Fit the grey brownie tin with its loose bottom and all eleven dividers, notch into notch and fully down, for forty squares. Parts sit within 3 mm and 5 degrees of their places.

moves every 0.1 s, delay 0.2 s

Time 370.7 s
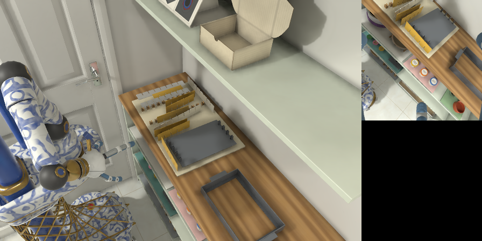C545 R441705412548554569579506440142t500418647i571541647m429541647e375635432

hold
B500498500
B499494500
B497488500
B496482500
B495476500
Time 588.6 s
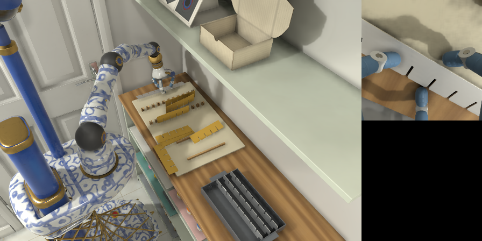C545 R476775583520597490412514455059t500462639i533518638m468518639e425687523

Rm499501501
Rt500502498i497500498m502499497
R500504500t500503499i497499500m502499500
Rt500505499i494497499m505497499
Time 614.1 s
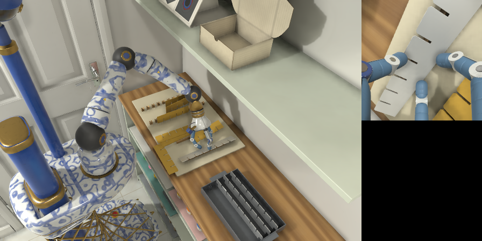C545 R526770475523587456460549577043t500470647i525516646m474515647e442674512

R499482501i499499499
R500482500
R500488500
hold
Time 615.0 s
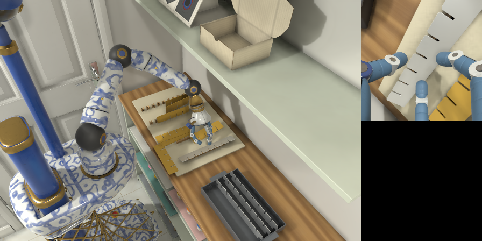C545 R526762476523587456460550577044t500470647i526515647m474515647e439671511

R503497495513500507500
R503497494517500509500
R504496494521500511500e529478460
R504496493524500512500
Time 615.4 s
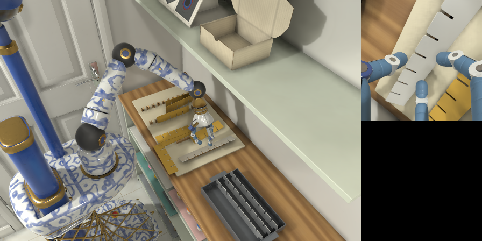C545 R526762475516594469457535583044t500470647i526515647m474515647e444665504

R505496492526500513500
R505496492525500513500
R505497493524499512500
R503498494520499510500
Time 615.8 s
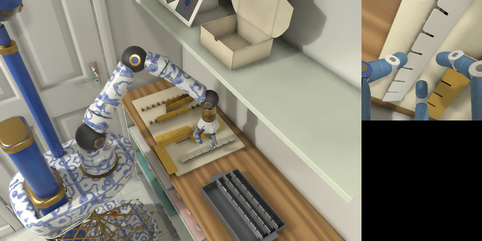C545 R527761473499600502454498589044t500470647i526515647m474515647e457658486

R503498494517500508500
R502499496512500506500e517509485
R501500497508500504500
R500500499504500502500
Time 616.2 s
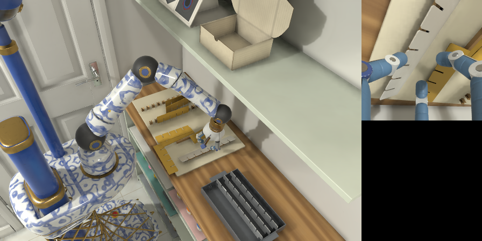C545 R528760471485595528456468584044t500470647i526515647m474515647e468659473

hold
hold
R500500500
R500501500
R499509501
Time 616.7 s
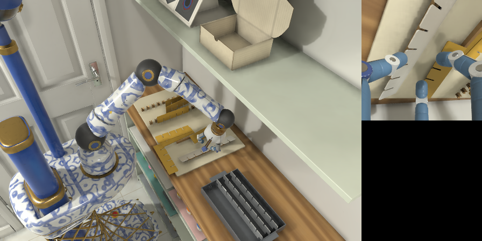C545 R528759471483593533457463582044t500470647i526515647m474515647e471661470

R498516502
R499518502
R499516501
R499513501
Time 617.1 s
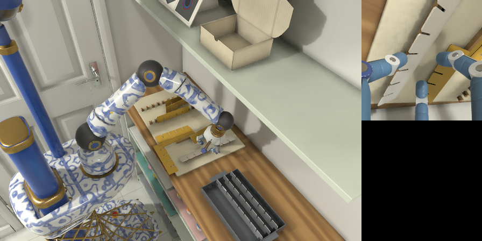C545 R528764472483593533457463582044t500470647i526515647m474515647e472662470

R499509502500499500500
R498505503
R498501504i499500500m501500500
R497498505499500500500t500501500
